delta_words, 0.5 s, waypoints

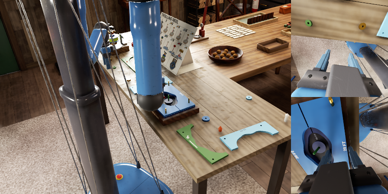R -14 776 1169, 0 100 0, -90 0 -43, 57. L -288 727 1507, 0 100 0, 37 0 -93, 59. Base. Camera 830, -4 54 84, 100 8 0

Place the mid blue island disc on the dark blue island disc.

R right 21 up 42 near 11 tipaway 0 close 7 L right 0 B500500500
